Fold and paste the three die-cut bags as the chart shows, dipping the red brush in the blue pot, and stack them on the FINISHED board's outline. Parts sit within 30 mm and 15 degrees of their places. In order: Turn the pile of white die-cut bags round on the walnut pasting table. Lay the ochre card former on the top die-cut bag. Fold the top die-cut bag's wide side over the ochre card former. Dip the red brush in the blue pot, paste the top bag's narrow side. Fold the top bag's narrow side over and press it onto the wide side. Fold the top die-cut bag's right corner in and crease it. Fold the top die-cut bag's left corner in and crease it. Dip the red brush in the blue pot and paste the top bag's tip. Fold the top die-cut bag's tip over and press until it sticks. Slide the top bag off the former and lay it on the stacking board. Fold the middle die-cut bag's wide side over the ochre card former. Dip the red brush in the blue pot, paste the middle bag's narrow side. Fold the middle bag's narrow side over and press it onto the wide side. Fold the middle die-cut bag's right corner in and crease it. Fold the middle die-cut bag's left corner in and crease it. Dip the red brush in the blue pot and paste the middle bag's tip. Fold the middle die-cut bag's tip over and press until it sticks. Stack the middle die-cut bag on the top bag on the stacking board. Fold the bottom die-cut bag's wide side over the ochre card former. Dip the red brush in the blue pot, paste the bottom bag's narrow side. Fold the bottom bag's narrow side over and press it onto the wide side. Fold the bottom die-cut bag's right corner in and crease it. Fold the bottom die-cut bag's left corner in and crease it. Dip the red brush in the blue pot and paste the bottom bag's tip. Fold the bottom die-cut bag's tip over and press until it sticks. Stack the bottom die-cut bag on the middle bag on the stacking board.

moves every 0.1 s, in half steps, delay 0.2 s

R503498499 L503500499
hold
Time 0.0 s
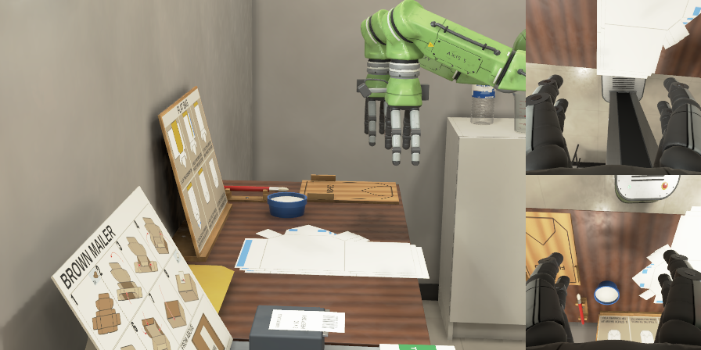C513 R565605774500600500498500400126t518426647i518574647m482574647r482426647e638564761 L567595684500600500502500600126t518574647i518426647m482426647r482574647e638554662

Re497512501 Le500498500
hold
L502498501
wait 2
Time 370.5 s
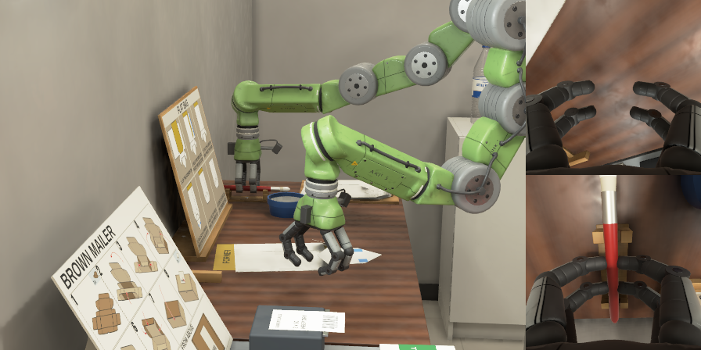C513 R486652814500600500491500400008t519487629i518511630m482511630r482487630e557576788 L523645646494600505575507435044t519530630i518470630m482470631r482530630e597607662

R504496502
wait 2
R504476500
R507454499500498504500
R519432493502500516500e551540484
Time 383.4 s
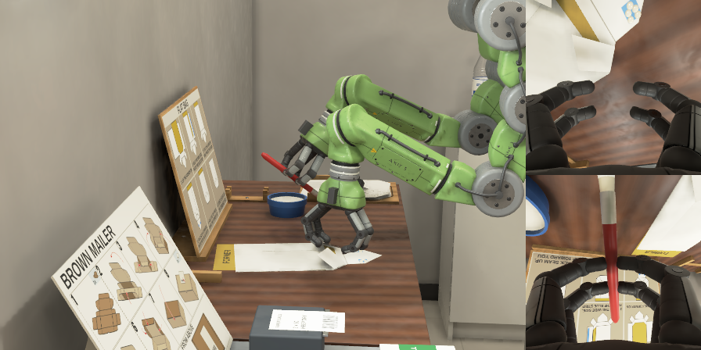C513 R511626747440579486520498402008t518487630i518511630m482511630r482488630e621601765 L536645677490599496586507450044t519530630i518470630m482470631r482530630e611610666

R480498559503514493500 L582510561497482501500
R479500561503514493500 L561532560497482501500
R479500561502514495500 L534554557496484500500
R477500560501514494500 L513550539
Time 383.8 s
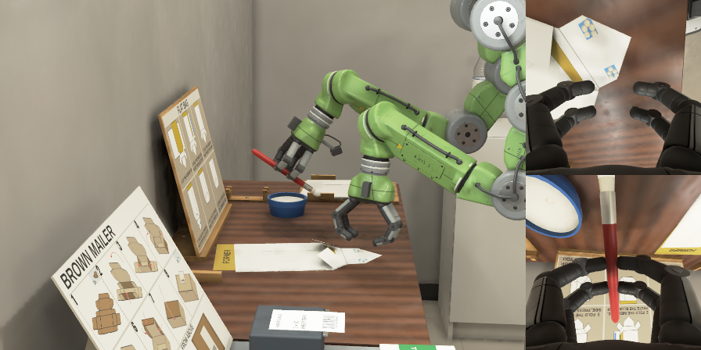C513 R507626759443582492511498401008t518487630i518511630m482511630r482488630e615601765 L550646690488599492591507459044t519530630i518470630m482470631r482530630e622610661

R478500558501514494500 L503534517
R481500557503514493500 L499520502
R482502560503514493500 L501512498502500501500
R473510574501512483500
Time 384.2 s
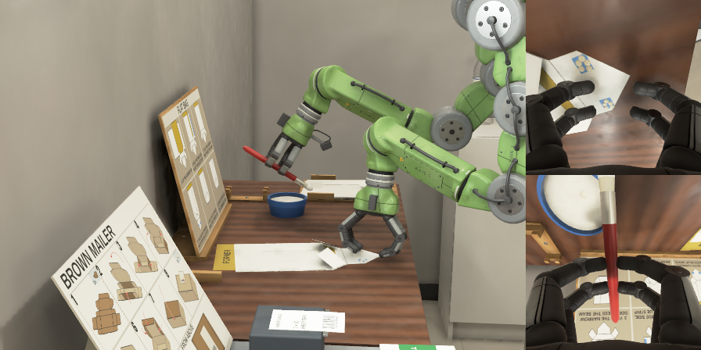C513 R501627773447585499500499400008t518487630i518511630m482511630r482488630e608599766 L554656698489599489594507465044t519530630i518470630m482470631r482530630e621611659

R464520585501510474500
R459528587500506467500 Lt500501501
R460536583499502464500
R464538580497500463500
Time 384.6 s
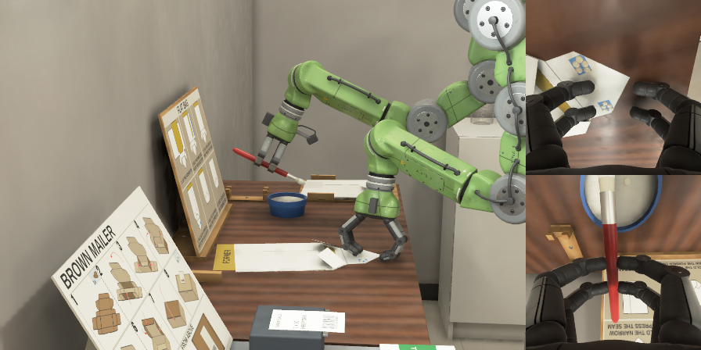C513 R495630790460592503492500400008t518487630i518511630m482511630r482488630e594596770 L555657698489599489594507466043t519529630i518470630m482470631r482530630e621612658

R469538578498500462500e394448551 Le500498500
R472538571499500464500
R477540562500500467500
R487544543501500478500 L503502499
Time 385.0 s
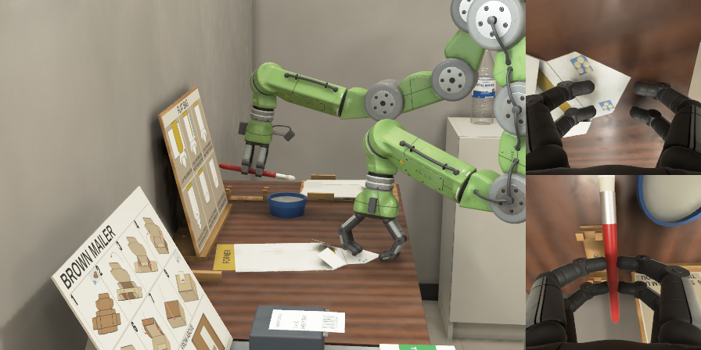C513 R489638805484599501492499400008t518487630i518511630m482511630r482488630e571585781 L554657698489599489594507466044t519530630i518470630m482470631r482530630e621611658

R495544520
R501540503 Lt500499501
R503528499
R501514498
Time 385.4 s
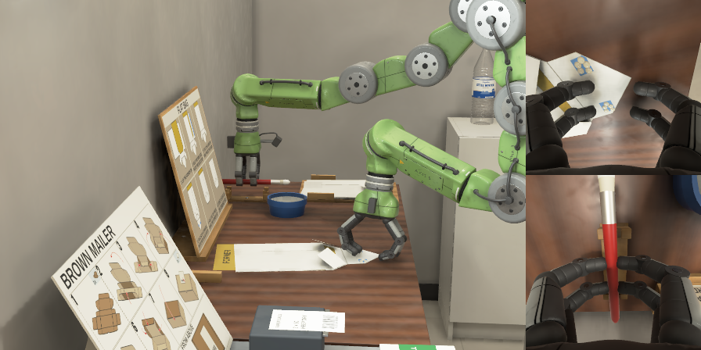C513 R486649815501600500492500400008t518487630i518511630m482511630r482488630e557575788 L554657698489599489594507465044t519530630i518470630m482470631r482530630e621611658

hold
hold
R500500500
Lt499501501
Lt499501502
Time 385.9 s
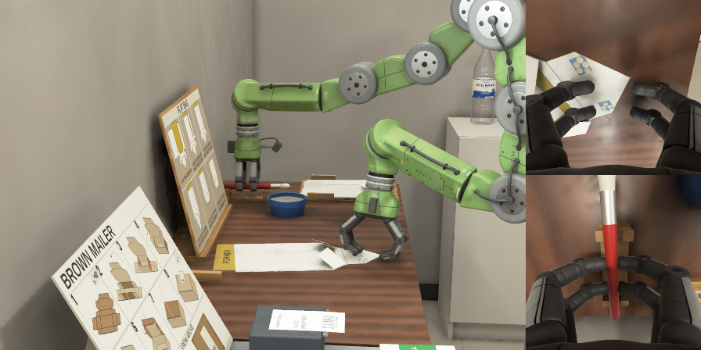C513 R485651815500600500492500400008t518487629i518511629m482511630r482488630e557575788 L555657698489599490594507465043t519529630i518470630m482470631r482530630e621611658

hold
Rt500507497i500487493m500485491r500516490
Rt500503499i500494498m500493497r500508497 Lt500502501
Rt500499500i500499500m500499500r500501500
Ri500501500m500501500r500499500
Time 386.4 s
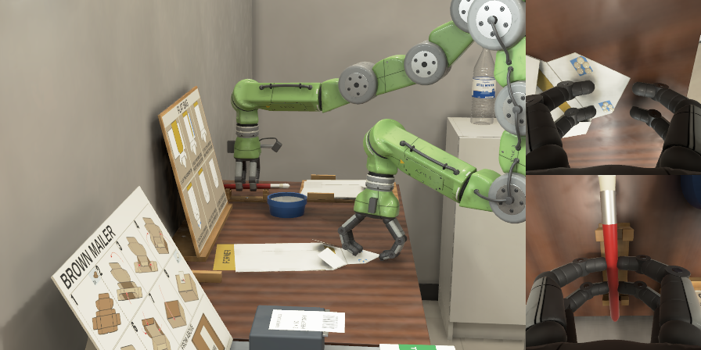C513 R485651815500600500492500400008t518487629i518511629m482511630r482488630e557575788 L555657698489599490594507466043t518529631i518470630m482470631r482530630e621611658

Rt500498499m500501499r500498499
Rt500498500i500501499m500501499r500498499 Lt501502501
Rt500496500i500503499m500503499r500496499
Rt500491501i500512500m500511499r500490500
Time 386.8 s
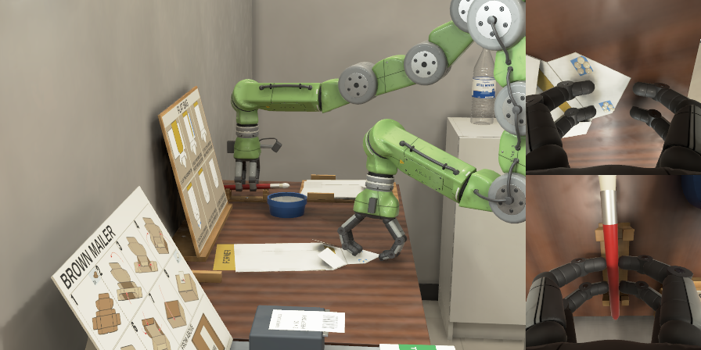C513 R485651815500600500492500400012t518485629i518513630m482514631r482486631e557575788 L554657698489599490594507466044t518530630i518470630m482470631r482530630e621611658

Rt500486502i500517501m500516500r500486501
Rt500484506i500519506m500518505r500483505 Lt500501502
Rt500485511i500515511m500515511r500482512
Rt501484514i500518515m500518515r500482515
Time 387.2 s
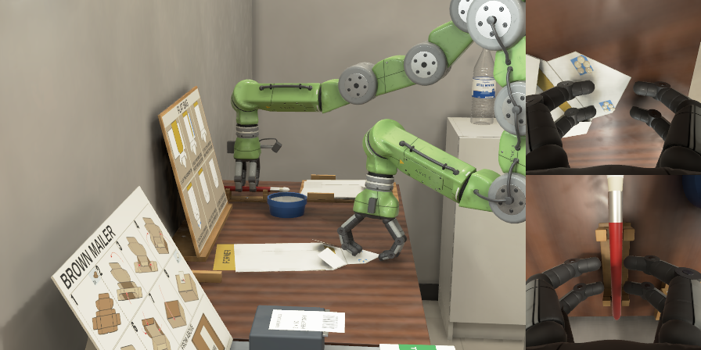C513 R485651815500600500492500400031t518476630i518523630m482523630r482477630e557575788 L554657698489599489594507465044t519530630i518470630m482470631r482530630e621611658

Rt501484510i500514510m500514510r500485510
Rt501484505i500518506m500518506r500483505
Rt500483502i500518502m500518502r500483502
Rt500482500i500518500m500518500r500482500
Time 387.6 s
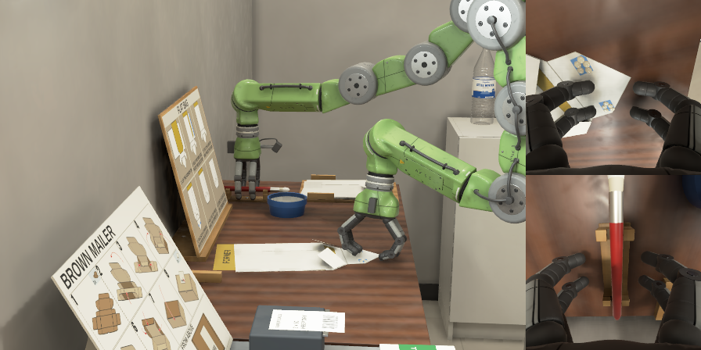C513 R485651815500600500492500400075t518454645i518546645m482546645r482454645e557575788 L554657698489599490594507465044t519530631i518470630m482470631r482530630e621611658

Rt500488499
hold
Rt500499500i500502500m500502500
hold
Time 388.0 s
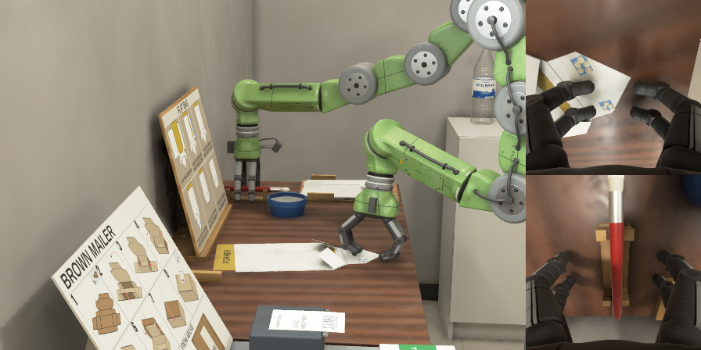C513 R485651815500600500492500400117t519433647i518566647m482566647r482434647e557575788 L554657698489599490594507465044t519530631i518470630m482470631r482530630e621611658

hold
Lt499502501
hold
hold
hold
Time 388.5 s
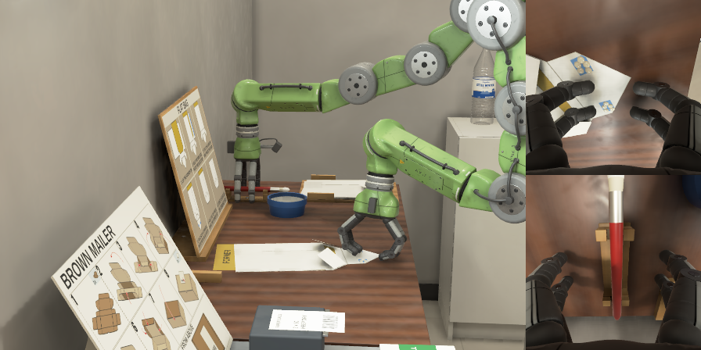C513 R485651815500600500492500400120t519432647i518568647m482568646r482432646e557575788 L554657698489599490594507466044t518530631i518470630m482470631r482530630e621611658

hold
Lt500501501
R503488497
R503474497
R507458494 Lt501501501
R509446489
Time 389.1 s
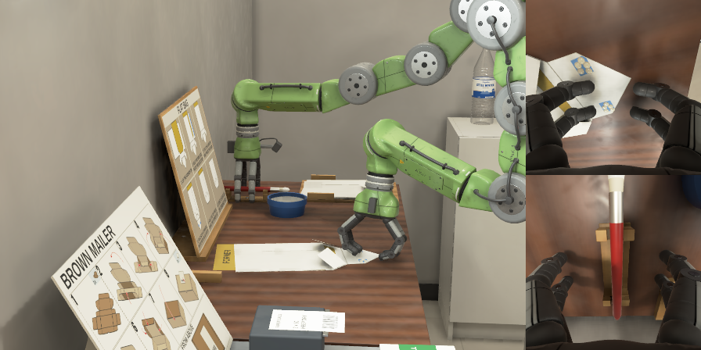C513 R485651815500600500492500400120t519432647i518568647m482568646r482432646e557576788 L554657698489599490594507466044t518530630i518470630m482470631r482530630e621611658

R517448477500494500500
R527458464498484499500
R537474451499474497500
R542486442501468498500
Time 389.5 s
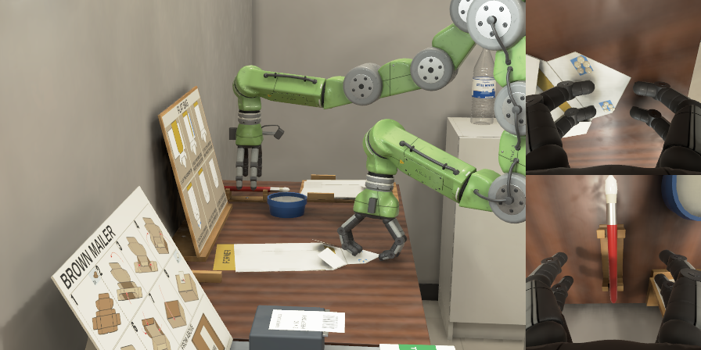C513 R487641813499600501493501400120t519432647i518568647m482568646r482432646e560576786 L554657698489599489594507465044t519530630i518470630m482470631r482530630e621611658

R546494437500464500500
R545496435498462499500
R540496435499462497500
R535496432499462497500
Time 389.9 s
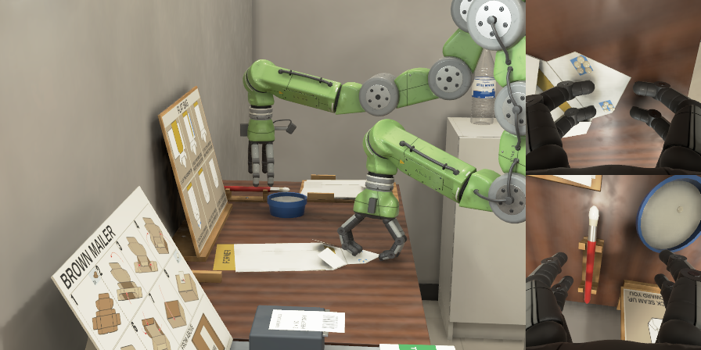C513 R495637801499600501515501401120t519432647i518568647m482568646r482432646e570582779 L554657698489599489594507465044t519530630i518470630m482470631r482530630e621611658

R529498430499462497500
R525500430498462499500 Lt499502502
R519500429500462500500
R513500427500464500500
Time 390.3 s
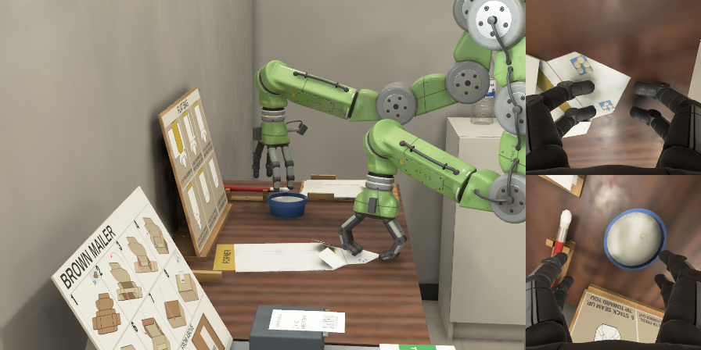C513 R503636787500600500542500409120t519432647i518568647m482568646r482432646e578586773 L554657698489599489594507465044t519530630i518470630m482470631r482530630e621611658

R507500426498464499500
R501502426499464497500
R495502423501464498500
R493502422500464500500 Lt500502501
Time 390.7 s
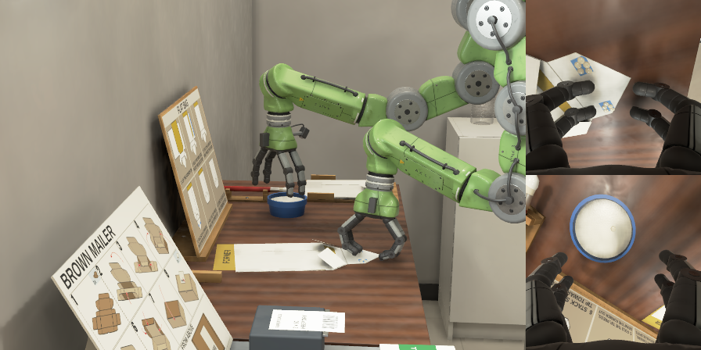C513 R505637772499600500565501424120t519432647i518568647m482568646r482432646e581588767 L554657698489599490594507466044t518530631i518470630m482470631r482530630e621611659

R493502422497462501500
R493502422497462501500 Lt501502501
R493502422500464500500
R492502424500464500500
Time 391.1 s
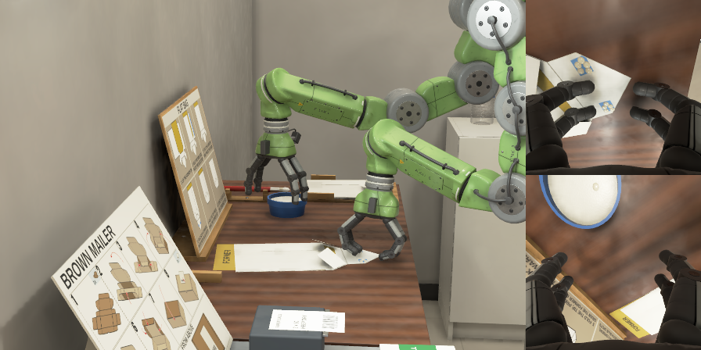C513 R504637756500600500583500445120t519432647i518568647m482568646r482432646e580588761 L554657698489599490594507466044t518530631i518470630m482470631r482530630e621611659

R492506424498464499500
R495510428498464499500
R498518431499464502500
R501526435499464502500 Lt500501502
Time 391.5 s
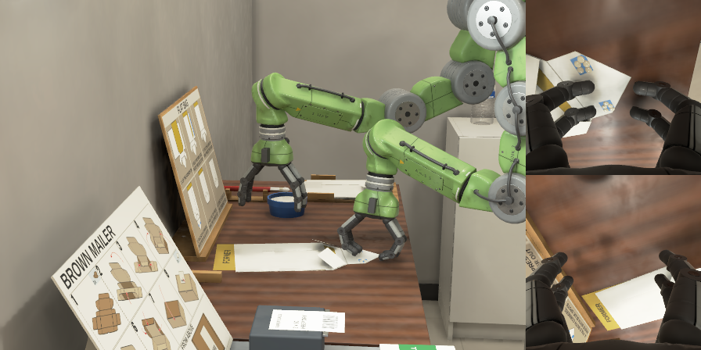C513 R502638739501600500595500469120t519432647i518568647m482568646r482432646e576587755 L554657698489599490594507466044t519530630i518470630m482470631r482530630e621611658

R506536439499462502500
R508544444499464502500 Lt499501502
R508546464499474502500
R504540486
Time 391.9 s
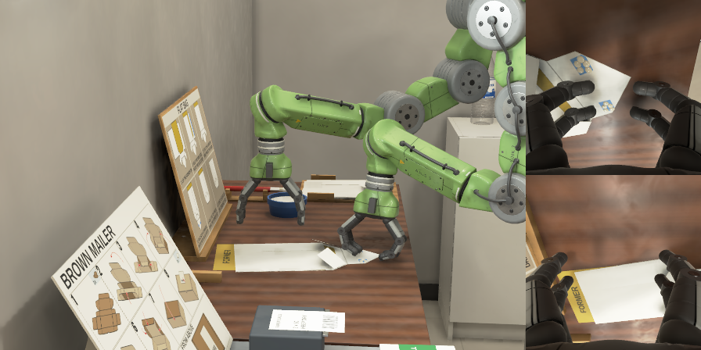C513 R502644725500600501600500496120t519432647i518568647m482568646r482432646e574588749 L554657698489599490594507466044t519530631i518470630m482470631r482530630e621611658

R503530499 Lt500502501
R502520501
R502510501
hold
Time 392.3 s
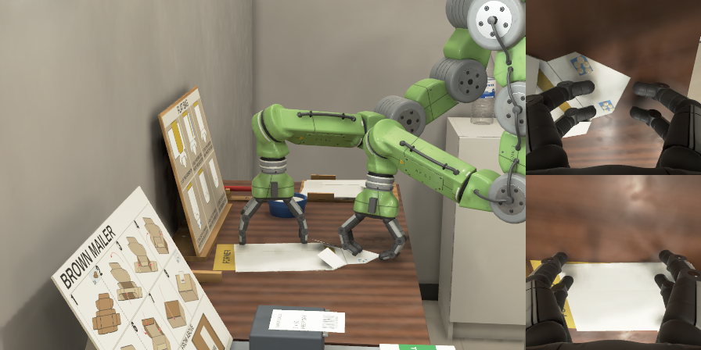C513 R503653720500600500600500508120t519432647i518568647m482568646r482432646e575590747 L554657698489599490594507466043t518530631i518470630m482470631r482530630e621611659

hold
R502506501500500500500 L497502501
L494502504
Rm500498501 L490502507
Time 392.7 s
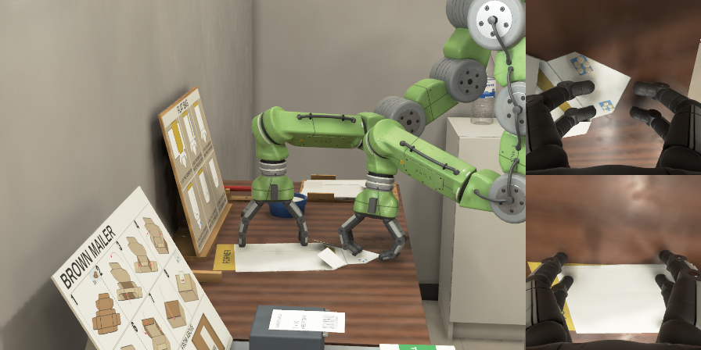C513 R502654720500600500600500508120t519432647i518568647m482569646r482432646e575591747 L554657698489599490594507466044t518530631i518470630m482470631r482530630e621611659

L490500507501500503500
L496496505503498512500
Rm500497501 L501490503506498525500
L502486501508500526500t500498501
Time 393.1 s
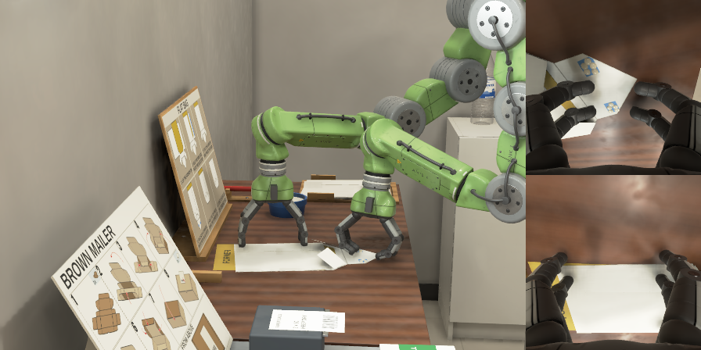C513 R502654720500600500600500508120t519432647i518568647m482570646r482432646e574590747 L553657699488599490594508466046t518532631i518470630m482470631r482530630e620612660

L500482500507500519500
Rm500496502 L497480501t501497499
Rr500500501 L494478504501500503500
L489472504t500499499
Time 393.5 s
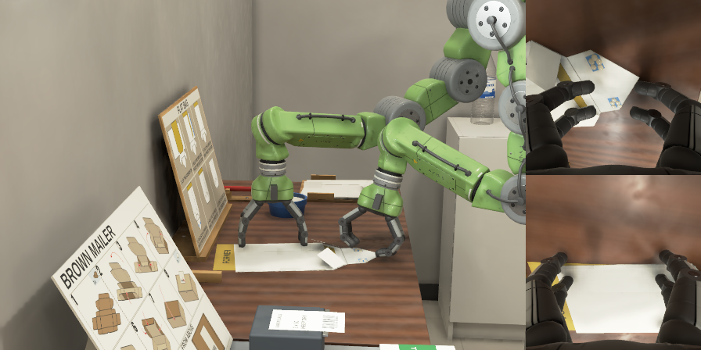C513 R502654720500600500600500508120t519432647i518568647m482569646r482432646e574590747 L552653699473596495591524467045t518531632i518470630m482470631r482530630e626610654

L484466502499500497500
Rm500495501 L480462500498500495500
L476466500498500495500
L471470500496500494500
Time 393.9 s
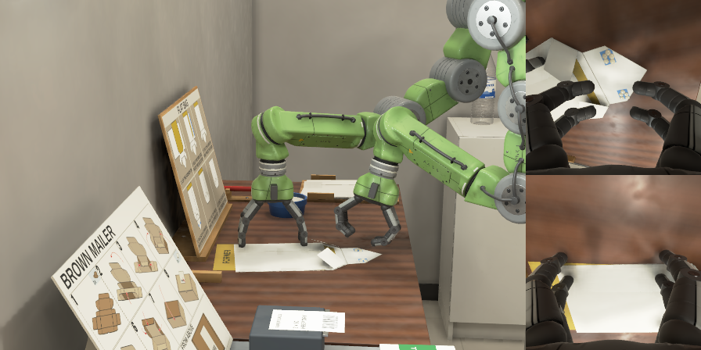C513 R502654720500600500600500508120t519432647i518568647m482569647r482432647e574590747 L549647700474596495592523467043t519530631i518470630m482470631r482530630e623611656

L466472498497500492500
Rr500500499 L460478495497496492500
L455484493498492495500
L456490491497492497500
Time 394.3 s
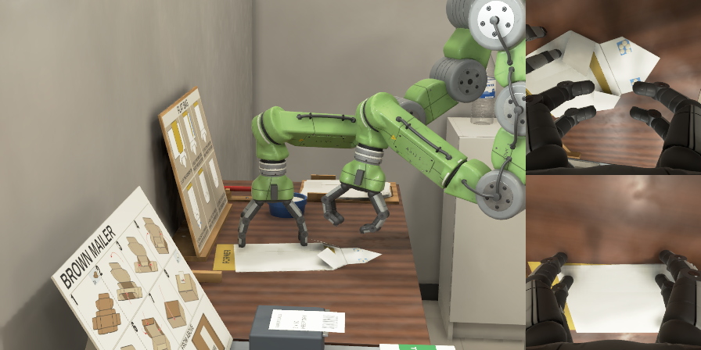C513 R502654720500600500600500508120t519432647i518568647m482569646r482432647e574591747 L543641699479598493593517467043t518530631i518470630m482470631r482530630e615611663

Rm500494502 L455494493499492497500
L454506495499490497500
L454520495500490500500
Rr500500501 L457530494501492503500
